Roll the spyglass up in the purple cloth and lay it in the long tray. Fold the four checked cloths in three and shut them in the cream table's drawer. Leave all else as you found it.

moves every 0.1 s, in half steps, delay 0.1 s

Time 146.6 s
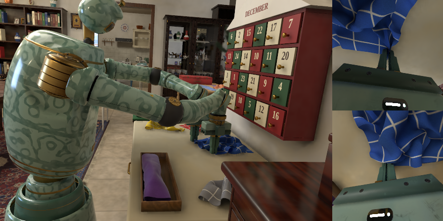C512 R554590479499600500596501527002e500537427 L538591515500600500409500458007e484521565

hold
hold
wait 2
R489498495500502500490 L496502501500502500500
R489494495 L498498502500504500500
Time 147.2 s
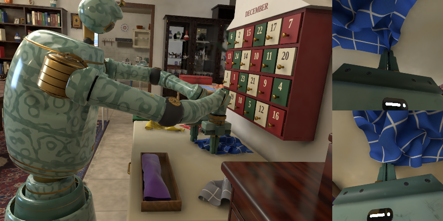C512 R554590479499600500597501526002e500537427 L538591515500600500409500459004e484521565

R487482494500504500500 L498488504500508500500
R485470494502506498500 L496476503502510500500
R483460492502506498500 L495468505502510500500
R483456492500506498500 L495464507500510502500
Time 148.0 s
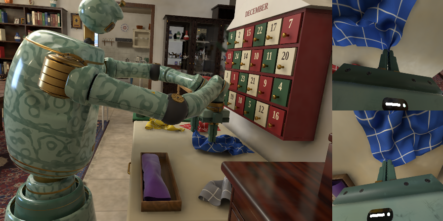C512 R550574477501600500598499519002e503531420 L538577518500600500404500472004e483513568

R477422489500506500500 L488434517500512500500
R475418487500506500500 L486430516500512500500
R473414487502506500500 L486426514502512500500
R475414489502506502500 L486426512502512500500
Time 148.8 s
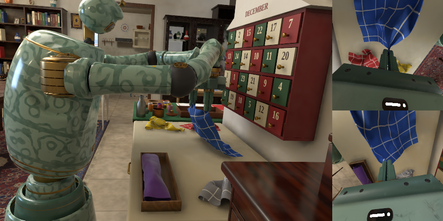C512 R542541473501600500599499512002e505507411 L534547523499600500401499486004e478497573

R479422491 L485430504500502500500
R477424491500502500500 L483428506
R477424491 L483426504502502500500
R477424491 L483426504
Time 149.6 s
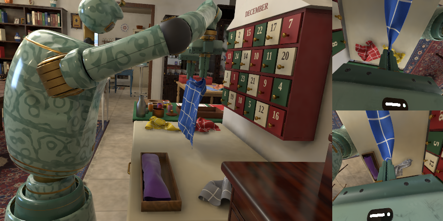C512 R534510470500600500599500511002e498480410 L528518525500600500401500488004e471479571

R492486497 L496488498
L498496500
L496500500
hold
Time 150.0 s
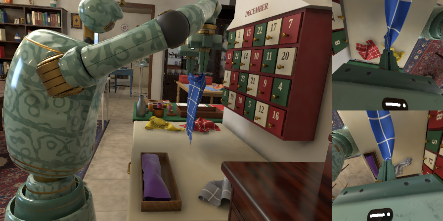C512 R534508470500600500599500511002e497479410 L528516525499600500401499489004e471478570

hold
hold
hold
hold
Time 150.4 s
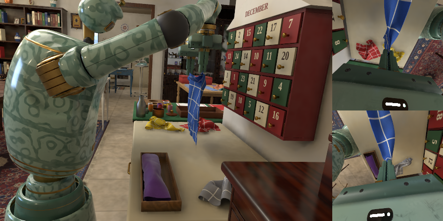C512 R534508470500600500599500511002e497479410 L528516525499600500401499489004e471478570

hold
hold
hold
hold
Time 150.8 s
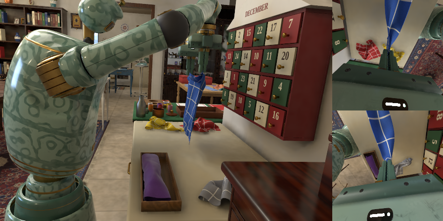C512 R534508470500600500599500511002e497479410 L528516525499600500401499489004e471478570

hold
hold
hold
hold
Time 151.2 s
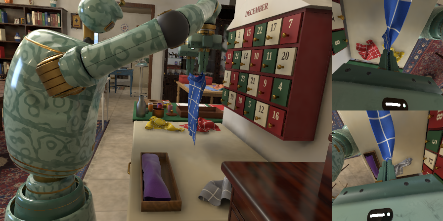C512 R534509470500600500599500511002e497479410 L528516525499600500401499489004e471478570

hold
hold
hold
hold
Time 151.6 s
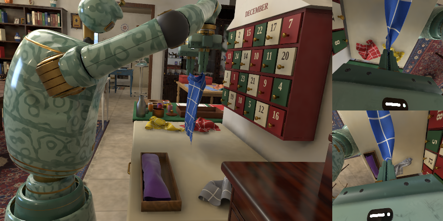C512 R534508470500600500599500511002e497479410 L528516525499600500401499489004e471478570

hold
hold
hold
hold
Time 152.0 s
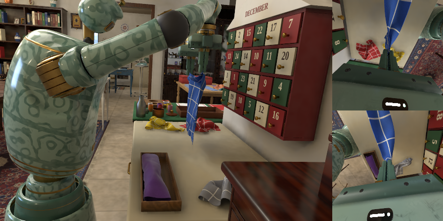C512 R534508470500600500599500511002e497479410 L528516525499600500401499489004e471478570

hold
hold
hold
hold
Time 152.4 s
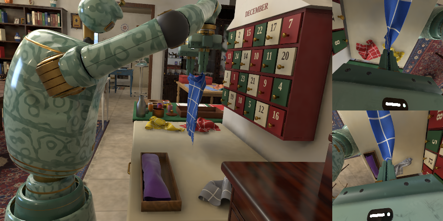C512 R534509470500600500599500511002e497479410 L528516525499600500401499489004e471478570

hold
hold
hold
R507500505501500494500 L507502505500502496500
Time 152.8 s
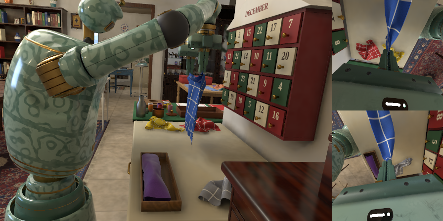C512 R534509470500600500599500511002e497479410 L528516525499600500401499489004e471478570

R523502511501500490500 L523504513501502490500
R542506519502500482500 L543508524502500482500
R553508525503498474500 L557514529501500474500
R553512525504498470500 L555520529502500470500
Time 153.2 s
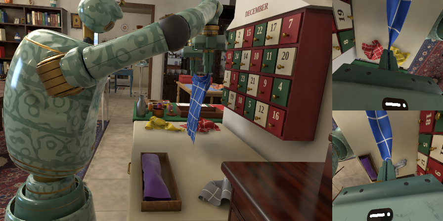C512 R542509474511599501599489511002e499482415 L537518529510599501401510489004e473482572

R544516520504500470500 L545524526504500468500
R527518511503500472500 L526526517503500472500
R509522505505500478500 L509530507503500478500
R492532501504498486500 L492536501
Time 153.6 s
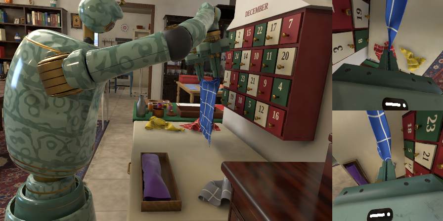C512 R550513477529596503595471511002e501488414 L544523533529596503405529490004e472490577

R478542497 L478544497
R470548496 L470548496
R464548496 L464548496
R462546495500500502500 L462546495
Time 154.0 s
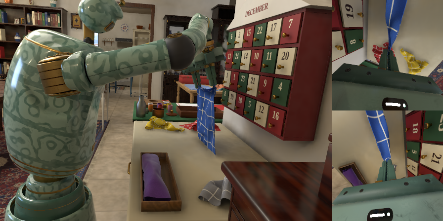C512 R545523476532595504594468511002e503494408 L539533533530595504405531490004e470495582

R462544495500500504500 L463544493
R460544495 L458542495498500502500
R456542495500500504500 L456542495500500504500
R452540494 L454542494500500504500
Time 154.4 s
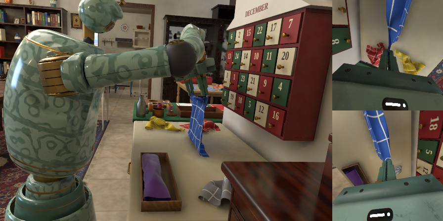C512 R537532475530595503595470511002e504497404 L531542532529596503405530490004e467499586

R452540494500500504500e508542497 L452540494500500504500
R452540496 L450542494e499522506
R450540494500500504500 L450542494500500504500e499522506
R450538494 L450538494
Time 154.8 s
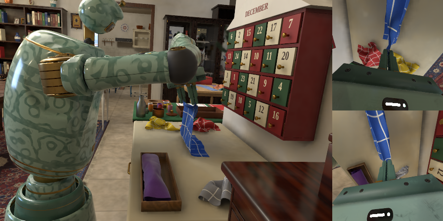C512 R528541474528596503595472511002e504501401 L522551531527596503404528489004e464502590

R450540494500500504500 L450538494500500504500
R450540496 L452540494500500504500
R450540494500500504500 L450540494499500506500
R450540494499500506500 L449540492499500506500
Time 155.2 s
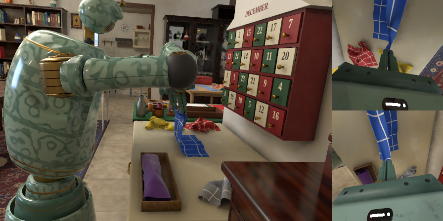C512 R518550473526597503596474511002e504505400 L512559530525597503404525489004e461505592

R448538494499500508500 L449540492499500506500
R448538494499500506500 L450540494499500506500
R448538496501500506500 L448538494499502506500
R448538496499500506500e504544500 L448536494499502506500
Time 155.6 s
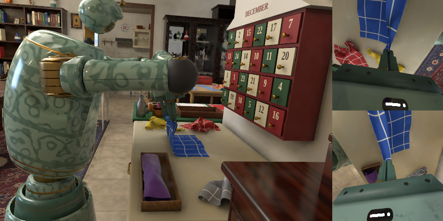C512 R508558472521598503597479511002e505508399 L502568529521598502403521490004e460509594

R448534494499500506500e502544502 L448534494499500506500
R450532494499500506500 L450534494499500506500
R450530496499500506500 L451530492499500506500
R450530496499500508500 L453528492499500508500
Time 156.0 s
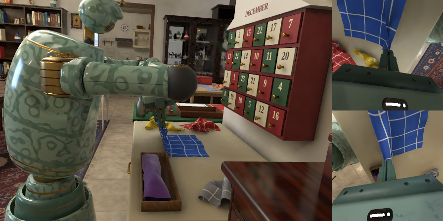C512 R500564471518598502598482511002e505511400 L493574528518598502402518490004e458512595

R454526496499500510500 L454526494499500510500
R456522495499500510500 L456524495499500510500
R458520495499500508500 L458522495499500508500
R468514496499500506500 L468516496499500506500
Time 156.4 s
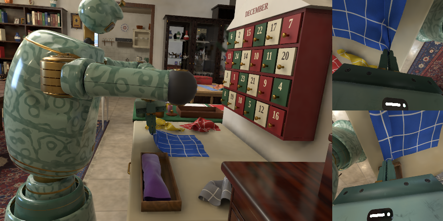C512 R490570470511599501599489511002e505515401 L484579527511599501401511489004e457515596

R478510499 L478510495501500504500
R488504501500500502500 L488504497
hold
hold
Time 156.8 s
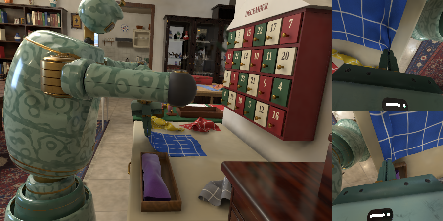C512 R487571469509600501599491511002e505515402 L481581526509600501401509489004e458516595

hold
hold
R502502500500500504500 L500500500500500504500
R508502501499500508500 L504500500499500508500
R518502502498500514500 L512498499498500514500
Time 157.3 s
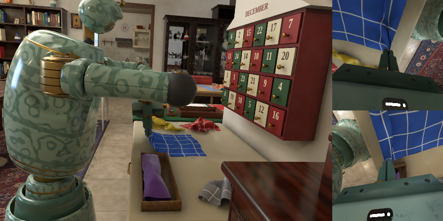C512 R488571469506600500599494511002e505516401 L482581527506600501401506489004e458515595

R526504503498500518500 L516498500498500518500
R530506504497500522500e496540487 L518498500497500522500
R530508504497500524500 L518498500497500524500
R528510505497500524500 L516500502497500524500
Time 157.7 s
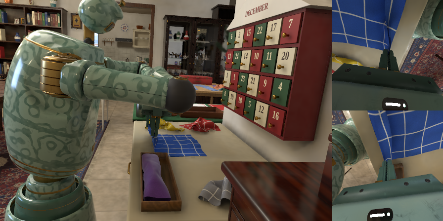C512 R495572470491600499599509511002e505520399 L486580527491600499401491489004e461514593

R528512505497500524500 L514502502497500524500
R526516503497500524500 L512506501497500524500
R526518503497500524500 L512508499497500524500
R524522503497500524500 L510512499497500526500
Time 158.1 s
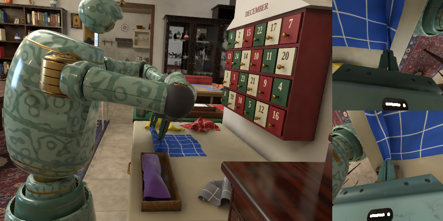C512 R501575471473596497595528511002e504524401 L489581527473596497404473490004e465515590

R524524503497500524500 L510512501497500526500
R520526502497500524500 L508512501497500524500
R518524502497500524500 L508512501499500524500
R514524502497500524500 L506514501499500526500
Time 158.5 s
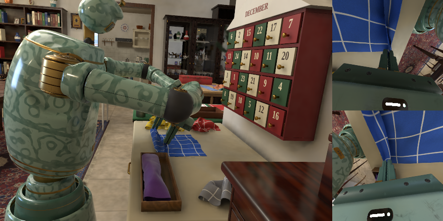C512 R506580472455589495589545511002e504528406 L492583527456589495411455490004e469516586

R514526502497500524500 L506514501497500526500
R510526501497500524500 L504514500497500524500
R508524499495500522500 L502512500497500522500
R504518499496500516500 L500510500498500516500
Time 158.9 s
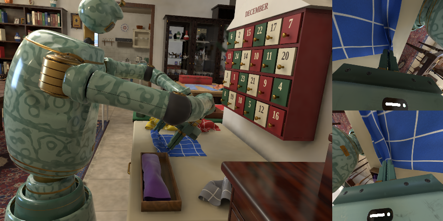C512 R509585472442581493580559510002e504530411 L493586528442581494419441491004e473518582

R500512498499500510500 L500508500499500510500
L498504500
hold
hold
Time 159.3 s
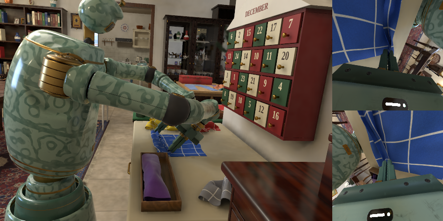C512 R510587472437577493576564509002e503532415 L494587528437577493423436492004e475520579

R496502500
L496500500500500502500
R494500497502500502500
R495500495504500502500 L498502502498500502500
R495500495505500505500 L500502502492500503500
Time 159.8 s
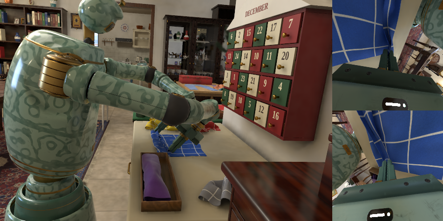C512 R510587472436576493576564510002e503532415 L494587528436576492424436492004e475520579

R495500493509500507500 L500500502487500504500
R495500493511500507500 L500498502487502504500
R493500493513500508500 L500498502487502504500
R493500493513498510500 L498500500487502504500e504550486
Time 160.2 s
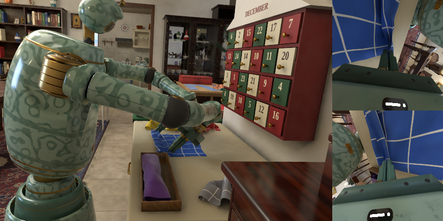C512 R510586471433574499573567514002e503534412 L495586528434574487426433498004e475522579

R495500493511498509500 L500502504490500503500e496576487
R495502493507500505500e495520522 L497506506494498503500
R495502493504500502500 L496504503496498501500
R493502493502500502500 L496502500498500500500
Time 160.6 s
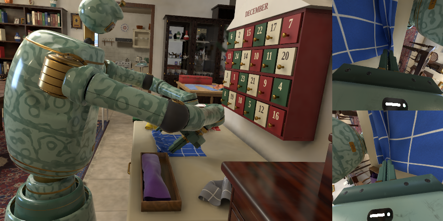C512 R510586470429570504570569520002e502537410 L495587529432571481428431502004e472531581

hold
hold
R496500498
hold
R496502498498500500518 L496502501500502500516
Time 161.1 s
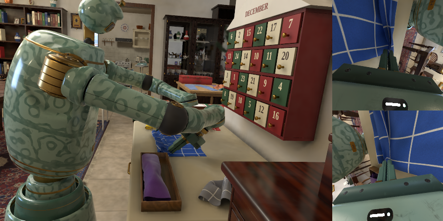C512 R510586470428570505569570520002e502537410 L495587529432571480427431503004e471531581

hold
R494500497
L498500500
hold
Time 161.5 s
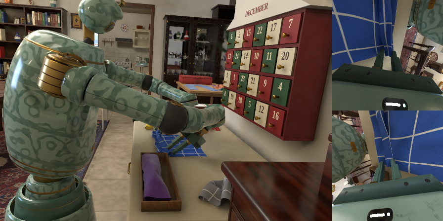C512 R510586470428569504569570520019e502537410 L495587529432571481427431504020e472531581

hold
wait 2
R498504498499500496500 L500500500502500496500
R504502499499500490500 L504498500505498495500
R512502499496502483500 L512498501507498489500
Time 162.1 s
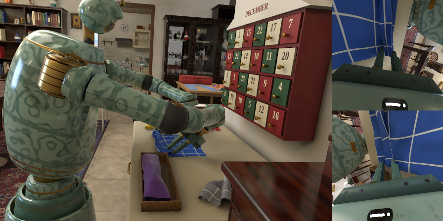C512 R510586470429570504569569520019e502537410 L495587529433572481427432503020e472531581

R518500502495502477500 L518498502510498481500
R522496503493504473500 L522496503511498477500
R524492503496504471500 L524492505513496477500
R524488503496502471500 L524488503511496475500
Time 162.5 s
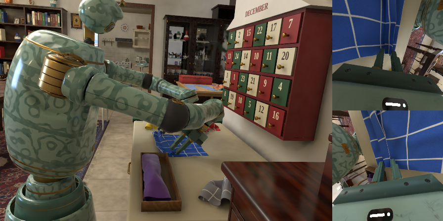C512 R515586471442581502581557515020e503534409 L500586530443581486418443497020e472528582

R522484503497502471500 L524486503509498475500
R520480502497502471500 L524482505509498473500
R522480503497502471500 L526480505509498473500
R524482503499502472500e500500514 L528482505509500473500
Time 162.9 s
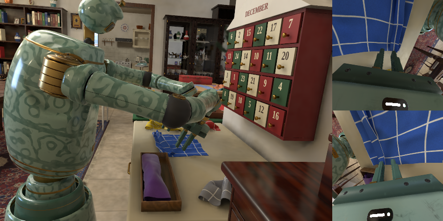C512 R520582471460591500591540513020e504530407 L506582531460591491409459491020e470525584

R524486503499502472500 L530486506507500473500e509510489
R526490503499500472500 L532488506507498473500
R530490506499500474500 L533492506507500473500
R530492506499500474500 L535492508507500473500
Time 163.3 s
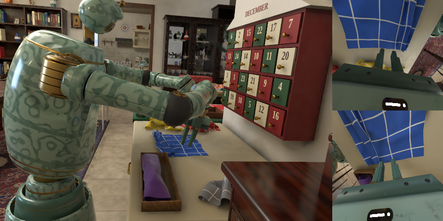C512 R526579472479598500597521512020e504529406 L513579532478598497403478489020e470525585

R528496505501500476500 L535496506505500474500
R522498505500500482500 L528498505504500480500
R512498503499500488500 L518500504504500486500
R504498500 L506500501
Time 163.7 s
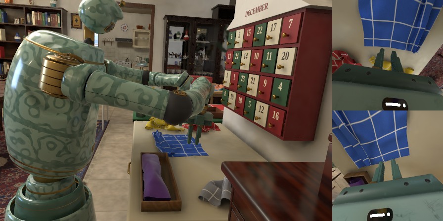C512 R532579473493600499599507512020e504529407 L520578533494600500401494489020e469526585

hold
hold
hold
R502502502500500498512 L504502500500500498512
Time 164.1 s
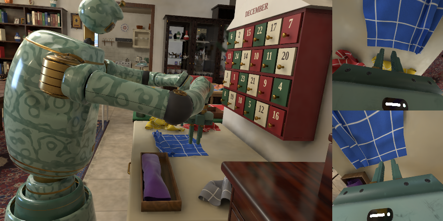C512 R533579473495600499599505512020e504528407 L521578533496600501401496489020e469526585

R509504505500500496500 L512504501
R519508508503500494500 L524508501499500496500
R527510509503502494500 L534512502499500494500
R529512512501502494500 L538514501499500494500
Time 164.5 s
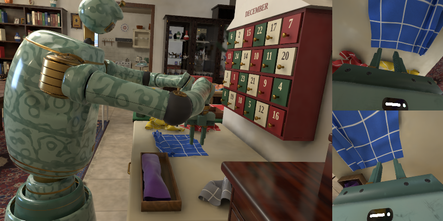C512 R537580475498600500599502511032e504530409 L526580534498600500401498489032e471528583

R529512512501500492500 L538512501499500494500
R523508509 L528510501501500494500
R513504506500500496500 L518506500
L508502501500500496500
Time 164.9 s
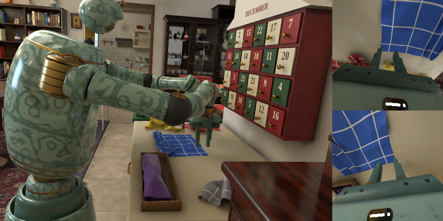C512 R543582477501600500599499511032e504531413 L533582534501600500401501489032e473529580

R498500500
hold
hold
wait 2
L496498500
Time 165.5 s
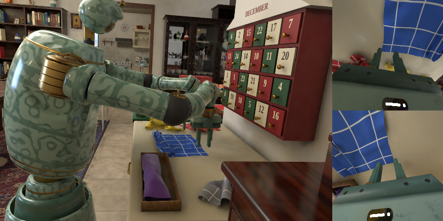C512 R543582477501600500599499511032e504531413 L533582534502600500401502489032e473530580

R496498500500500498500
hold
hold
R498504498500500500503 L498506500500500500503
R500512498500498500500 L500514500
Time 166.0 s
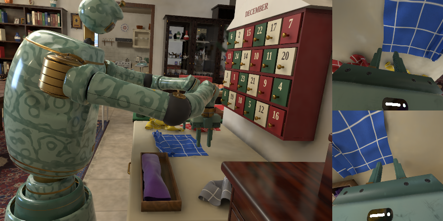C512 R543583477502600500599498511033e504531413 L533583534502600500401502489035e473530580

R500520498500494500500 L502524500
R500526498500492500500 L504530500
R500524498500494500500 L502528498
R498520498 L498522500
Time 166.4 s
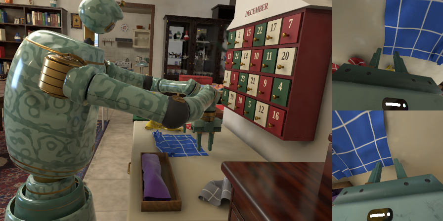C512 R545588477501600500599499516035e503534414 L534588534501600500401501489035e473533579

R494516497 L496516500
R494512497 L496512500
hold
R496504500
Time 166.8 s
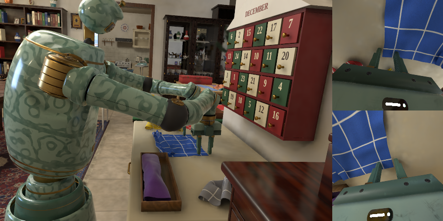C512 R544590477502600500599498516035e503536414 L534591534502600500401502489035e473534579

L498504500
hold
L498502500498498500500
hold
R496504500502500498485 L496502500500500500485
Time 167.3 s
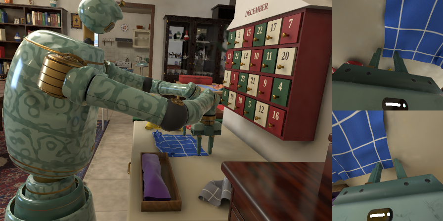C512 R544590477501600500599499516035e503536414 L534591534501600500401501488035e472535579

hold
hold
R496504498500500500500
L498502500
hold
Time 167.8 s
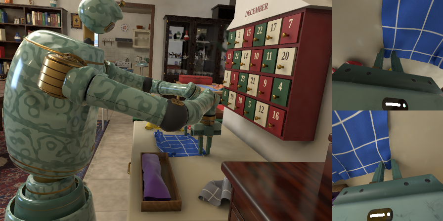C512 R544590477501600501599498516020e503536414 L534591534501600500401501489020e473534579

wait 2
R496504500500500500490 L498502500500500500490
R496504500500500500490 L498502500500500500490
R496504498500500500491 L498502500500500498494
R496504498500500498495 L498504500500500498495
